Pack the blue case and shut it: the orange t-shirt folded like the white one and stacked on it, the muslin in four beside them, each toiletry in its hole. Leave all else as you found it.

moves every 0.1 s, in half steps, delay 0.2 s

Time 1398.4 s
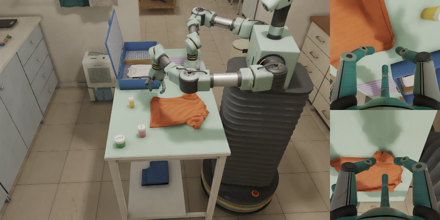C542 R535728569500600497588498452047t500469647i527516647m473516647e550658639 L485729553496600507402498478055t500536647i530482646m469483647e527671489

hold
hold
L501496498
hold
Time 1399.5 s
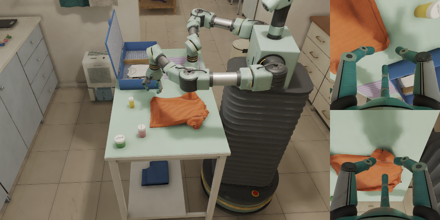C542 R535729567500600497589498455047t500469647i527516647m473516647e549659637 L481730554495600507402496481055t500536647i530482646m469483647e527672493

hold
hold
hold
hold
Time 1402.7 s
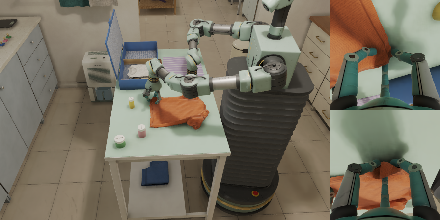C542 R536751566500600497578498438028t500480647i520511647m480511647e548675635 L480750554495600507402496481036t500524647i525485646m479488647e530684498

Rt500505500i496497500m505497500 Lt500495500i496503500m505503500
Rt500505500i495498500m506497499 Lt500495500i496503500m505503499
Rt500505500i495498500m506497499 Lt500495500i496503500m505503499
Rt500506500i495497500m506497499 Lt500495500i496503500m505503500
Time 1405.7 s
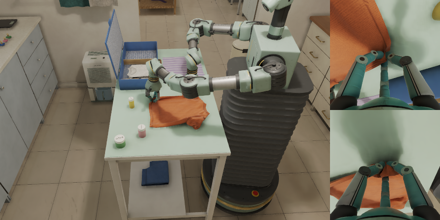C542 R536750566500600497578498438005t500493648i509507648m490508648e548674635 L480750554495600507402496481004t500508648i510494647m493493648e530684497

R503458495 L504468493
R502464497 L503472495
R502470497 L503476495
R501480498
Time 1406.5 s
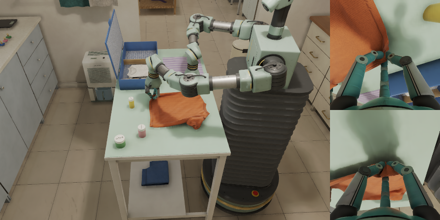C542 R536741565500600497578498438005t500493648i509507648m490508648e548667635 L480743553494600507402496481004t500507648i510494647m493493648e529681495

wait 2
R503504499
R502510501
R503520502
R503526502
R503530502
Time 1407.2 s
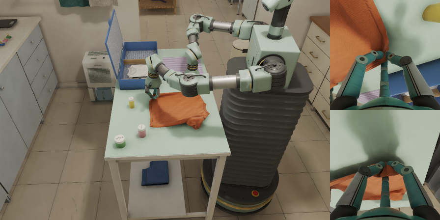C542 R536742565500600497578498438005t500493648i509507648m490508648e548667635 L480743553495600507402496481004t500507648i510494647m493493648e529680495

R503530502
R501526503e503530502
R503520502e503526502
R502512501e503522499
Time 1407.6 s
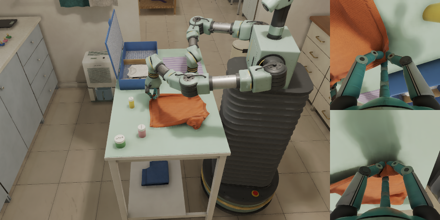C542 R536746566500600497578498438005t500493648i509507648m490508648e548671635 L480743553495600507402496481004t500507648i510494647m493493648e529681495

hold
hold
hold
hold
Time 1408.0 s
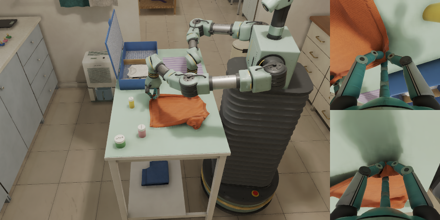C542 R536749566500600497578498438005t500493648i509507648m490508648e548674635 L480743553494600507402496481004t500507648i510494647m493493648e529680495

hold
Ri488491492
Rt500504496i494495495m507494495
Rt500490498i506502497m495501497
Rt500481498i514507498m487506498
Rt500481499i515508500m486508499
hold
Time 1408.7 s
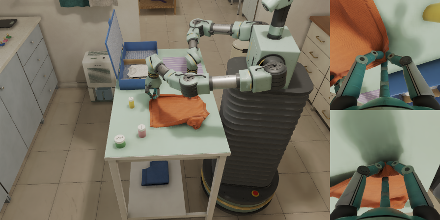C542 R536750566500600497578498438007t500490647i510506647m489507647e548675635 L480743553495600507402496481004t500507648i510494647m493493648e529681495

Rt500496500m495503500
Ri501501500m499501500
hold
hold
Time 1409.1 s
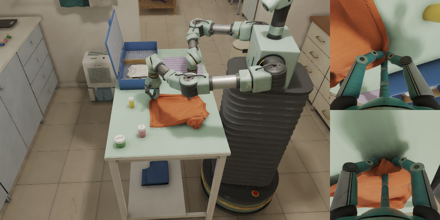C542 R536749566500600497578498438041t500472646i524514646m476514646e548675635 L480743553495600507402496481004t500507648i510494647m493493648e529680495

R503496499
hold
R502496501
hold
hold
hold
R503496499
hold
R502496501
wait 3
R503488499
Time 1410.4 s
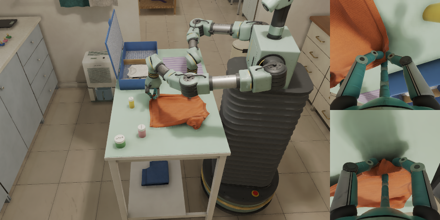C542 R536749567500600497578498438041t500472646i524514646m476514646e549674636 L480743553495600507402496481004t500507648i510494647m493493648e529681495

R503480499
R503468499
R502462501
R502456504
R501454506
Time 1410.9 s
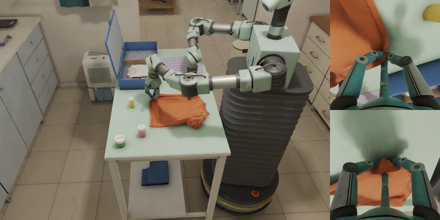C542 R536747567500600497578498438041t500472646i524514646m476514646e548672636 L480743553495600507402496481004t500507648i510494647m493493648e529681495

R501456510
R499458513
R498466518
R499472516
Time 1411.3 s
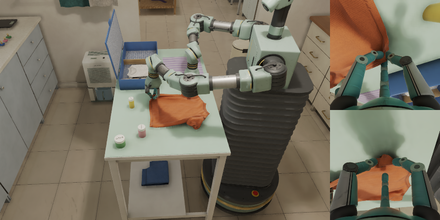C542 R536740568500600497578498438041t500472646i524514646m476514646e549667637 L480743553495600507402496481004t500507648i510494647m493493648e529680495

R500482512
hold
hold
hold
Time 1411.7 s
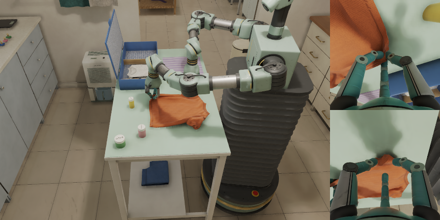C542 R536736570500600496578498438041t500472646i524514646m476514646e550663640 L480743553495600507402496481004t500507648i510494647m493493648e529680495

R503506499t500504500i497498500m503498500
R503516499t500502499i497498499m502498499
R504528500t500506498i492495497m507496497
R503534502t500501500i499500500m500500501
R503540502t500503500i497498499m503498500
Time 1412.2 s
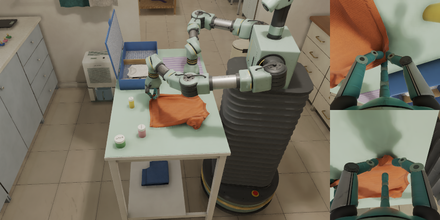C542 R536736571500600497578498438036t500474646i522513646m477513646e550664640 L480743553495600507402496481004t500507648i510494647m493493648e529680495

R503544502t500499502i502501502m499501502
R503544502t500501500i498499500m502499499
R503542502t500499501i502501501m499501501
R503536502t500499500
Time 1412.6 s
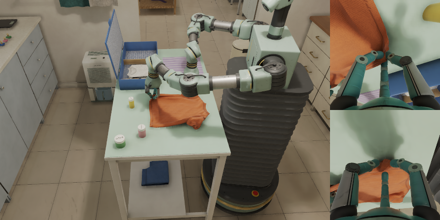C542 R536743571500600497578498438030t500477646i519511645m480512646e550669640 L480743553495600507402496481004t500507648i510494647m493493648e529681495

R503530502
hold
R503508499
hold
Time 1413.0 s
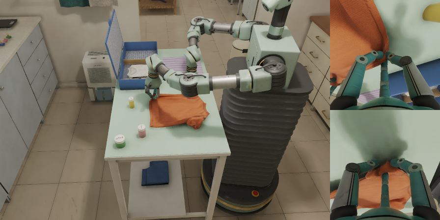C542 R536749572500600497578498438032t500476647i520512646m479512647e551674640 L480743553495600507402496481004t500507648i510494647m493493648e529681495

hold
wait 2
Rt500505500i496498500m504497500
hold
R503500499t500505500i496498500m504497500
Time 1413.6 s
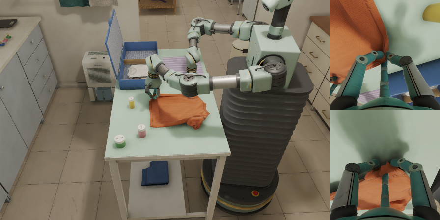C542 R536751572500600496578498438032t500476646i521512646m479512647e551675640 L480743553495600507402496481004t500507648i510494647m493493648e529681495

Rt500505500i496498500m505497500
Rt500505500i496498500m505497499
Rt500505500i496497500m506497499
Rt500505500i496497500m502500499
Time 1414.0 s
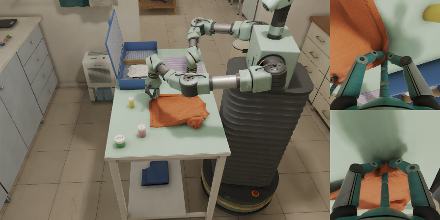C542 R536750571500600496578498438022t500483647i516509646m482510647e551675640 L480743553495600507402496481004t500507648i510494647m493493648e529681495

Rt500505500i496497500
Rt500505500i496498500
Rt500505500i495497500
Rt500505500i495497500m501500500
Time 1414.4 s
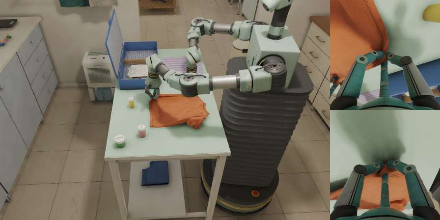C542 R536751572500600496578498438014t500489647i512507647m483510647e551675640 L480743553495600507402496481004t500507648i510494647m493493648e529681495

Rt500506499i495496499
Rt500507499i493495499
Rt500504498i496497498
Rt500507496i492493495m507496497
Rt500511494i487491492m511494495
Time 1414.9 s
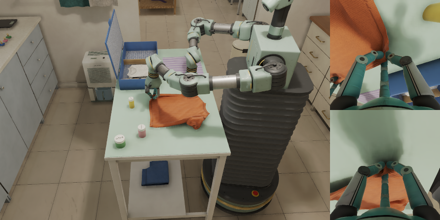C542 R536751572500600496578498438011t500492649i509507649m483510647e551675640 L480743553495600507402496481004t500507648i510494647m493493648e529681495

Rt500512495i486490492m512493495
Rt500511495
hold
Rt500511494
hold
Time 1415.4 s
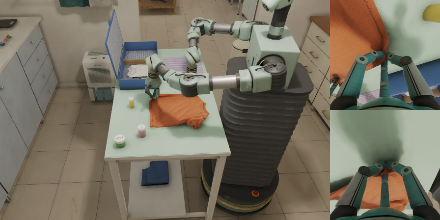C542 R536751572500600496578498438007t500493648i508508649m486507646e551675640 L480743553495600507402496481004t500507648i510494647m493493648e529681495

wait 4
R503492499
R501484498
R502474497
R501466494
R503460492
R503460492
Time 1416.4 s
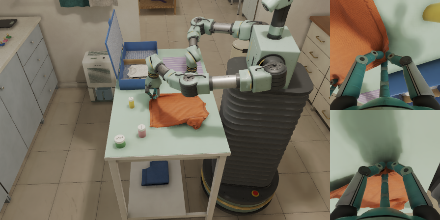C542 R536748572500600497578498438006t500493648i508508649m487507645e551674640 L480743553495600507402496481004t500507648i510494647m493493648e529681495

R501464494
R503470495
R502478497
hold
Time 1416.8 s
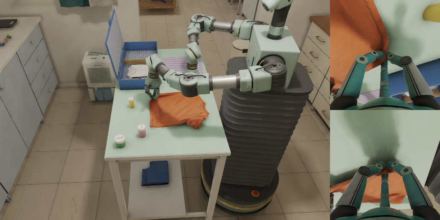C542 R536743571500600497578498438006t500493648i508508649m487507645e550669640 L480743553495600507402496481004t500507648i510494647m493493648e529680495

hold
hold
hold
R503494492504502500500 L503496495503500499500
R504490486507502500500 L504494490507500500500
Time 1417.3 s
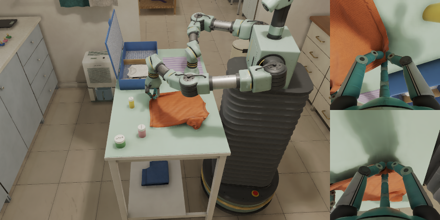C542 R536741570500600497578498438006t500493648i508508649m487507645e550667639 L480743553495600507402496481004t500507648i510494647m493493648e529680495

R505486477511500502500 L504492486510500499500
R506484471513500501500 L505490484513500501500
R505484465515500502500 L504490482514500500500
R505484461516500501500 L504492482517502499500
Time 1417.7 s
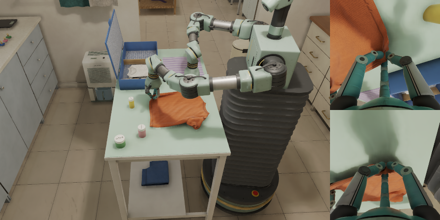C542 R536740568500600500578500437006t500493648i508508649m487507645e548665636 L480743552495599510402497481004t500507648i510494647m493493648e529681493

R507488459519500500500 L505494477519502500500
R506490457521500501500 L505496477521502501500
R506494457521500501500 L506496475522500499500
R507496455522500502500 L506498475522500499500
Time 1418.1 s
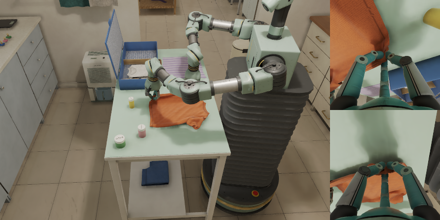C542 R537738563500600510578506438006t500493648i508508649m487507645e544660625 L480742550495598520402499481004t500507648i510494647m493493648e529683485

R506502457522500502500e486492413 L506500475521500497500
R507506459522500502500 L505504477520500498500
R507512462520500503500 L504508479520500498500
R506514464518500502500 L503512480517500499500
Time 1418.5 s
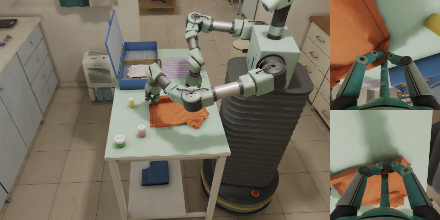C542 R537738556499597522578515439006t500493648i508508649m487507645e541656610 L481742546496595531402502481004t500507648i510494647m493493648e531686476

R506518468516500501500 L503512483515500498500
R505518473515500502500 L505512484514500500500
R505518477513500501500 L504510486513500499500
R504514482511500502500 L505510489510500499500
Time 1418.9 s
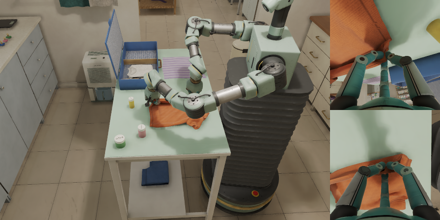C542 R538740550499595532578521441006t500493648i508508649m487507645e540656596 L481744543497591541402505482004t500507648i510494647m493493648e533691470

R503508488
hold
hold
hold
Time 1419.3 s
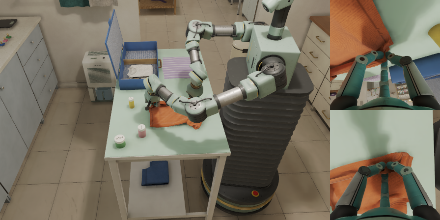C542 R538743547498593538577525442006t500493648i508508649m487507645e540657588 L481746541497589546402506482004t500507648i510494647m493493648e535694467

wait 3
L503498502
hold
hold
R503502499 L502498501
R502506497 L503500499
